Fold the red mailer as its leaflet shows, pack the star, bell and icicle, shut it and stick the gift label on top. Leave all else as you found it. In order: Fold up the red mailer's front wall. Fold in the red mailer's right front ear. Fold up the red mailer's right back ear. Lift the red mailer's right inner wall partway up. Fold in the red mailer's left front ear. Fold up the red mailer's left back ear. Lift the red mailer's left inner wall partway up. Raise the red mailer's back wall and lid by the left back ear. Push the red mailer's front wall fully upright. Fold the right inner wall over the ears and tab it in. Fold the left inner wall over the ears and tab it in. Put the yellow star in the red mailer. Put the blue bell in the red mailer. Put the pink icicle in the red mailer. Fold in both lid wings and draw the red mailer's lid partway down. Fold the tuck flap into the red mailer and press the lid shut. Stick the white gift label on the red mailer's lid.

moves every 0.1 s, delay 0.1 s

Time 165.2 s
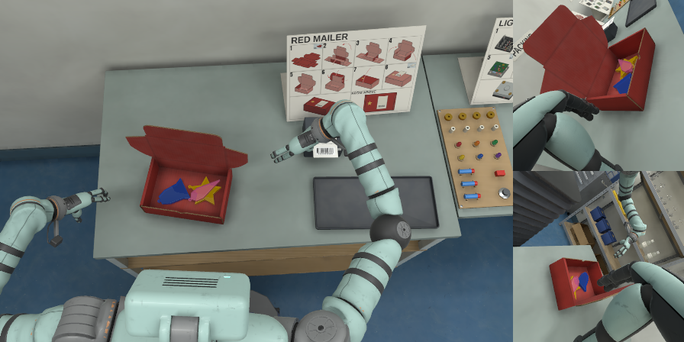C569 R517784367479597514409486461080t513491604i518586605m503588605e567758306 L379810337507600506426509434080t512509604i518413605m503412605e333766251

B493552495
B493547496
B494542496
B495537496
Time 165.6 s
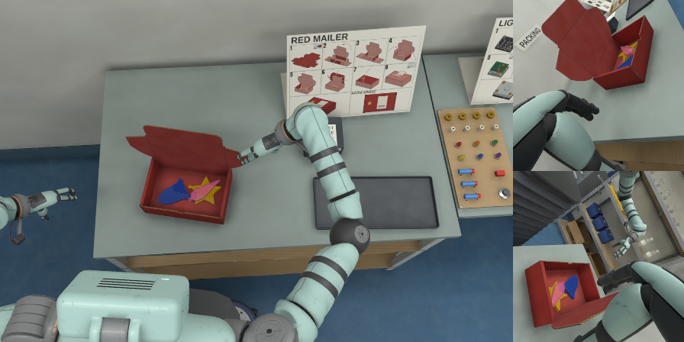C569 R498784366479597515408486462080t513491604i518586605m503588605e551758304 L360810338507600506425509435080t512509604i518413605m503412605e316766253

B496531497
B496525498
B497518498
B498512499
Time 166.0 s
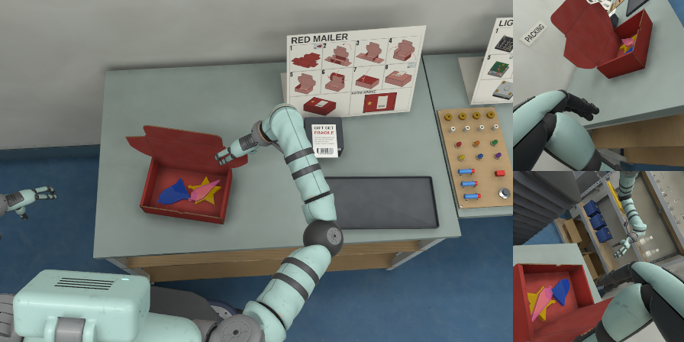C569 R485784366480597515408486463080t513491604i518586605m503588605e537758303 L347810338507600506424509435080t512509604i518413605m503412605e301766254

hold
hold
hold
hold
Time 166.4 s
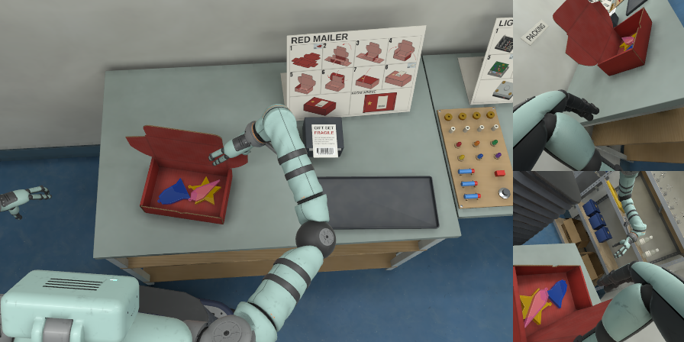C569 R482784365480597515408486463080t513491604i518586605m503588605e534758303 L344810338507600506424509435080t512509604i518413605m503412605e298766254

hold
hold
hold
hold
